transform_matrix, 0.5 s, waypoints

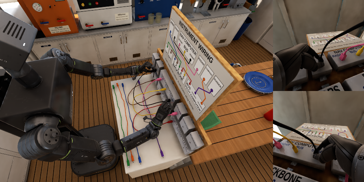R 621 -53 974, 75 66 5, -1 -6 100, 3, tips 14 29 104, 14 50 105, 6 38 52, -8 36 46, -18 35 43. L 627 215 973, 75 -66 4, 3 -4 -100, 2, tips 15 -30 104, 13 -52 106, 5 -38 52, -8 -36 47, -18 -35 42. Base. Camera 353 -406 1661, 13 56 -82, 97 -24 -1
right matrix: -0.661 -0.010 0.751 0.621 0.750 -0.062 0.659 -0.053 0.040 0.998 0.048 0.974; gripper: 0.003; thumb: 0.014 0.029 0.104; index: 0.014 0.050 0.105; middle: 0.006 0.038 0.052; ring: -0.008 0.036 0.046; little: -0.018 0.035 0.043
left matrix: -0.664 0.025 0.747 0.627 -0.747 -0.037 -0.663 0.215 0.011 -0.999 0.044 0.973; gripper: 0.002; thumb: 0.015 -0.030 0.104; index: 0.013 -0.052 0.106; middle: 0.005 -0.038 0.052; ring: -0.008 -0.036 0.047; little: -0.018 -0.035 0.042
base: 0.000 0.000 0.000

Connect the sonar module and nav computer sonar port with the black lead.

right matrix: -0.668 0.006 0.744 0.627 0.743 -0.055 0.667 -0.052 0.045 0.998 0.032 0.973; gripper: 0.000; thumb: 0.017 0.058 0.088; index: 0.020 0.019 0.088; ring: -0.008 0.037 0.046; little: -0.018 0.034 0.043
left matrix: -0.660 0.010 0.751 0.631 -0.751 -0.036 -0.660 0.215 0.020 -0.999 0.032 0.972; gripper: 0.000; thumb: 0.017 -0.061 0.088; index: 0.020 -0.019 0.088; ring: -0.009 -0.035 0.047; little: -0.018 -0.034 0.043
base: 0.001 0.000 0.000
